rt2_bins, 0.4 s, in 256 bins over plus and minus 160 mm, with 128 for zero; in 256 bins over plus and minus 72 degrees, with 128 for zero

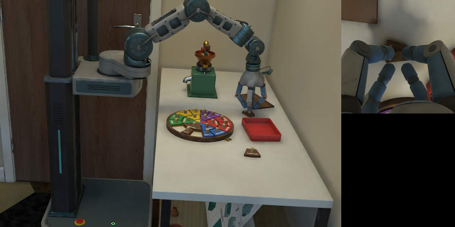R 649 -86 47, 7 1 -100, -27 -96 -3, 23, tips 0 -21 157, 21 0 157, 0 21 158, -21 0 157. Base. Camera 250 -1911 783, 3 92 -40, 100 -1 6

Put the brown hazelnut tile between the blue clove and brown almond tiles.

0 129 127 118 128 128 128 232 128 132 128 124 128 128 128 124 128 131 128 128 128 128 128
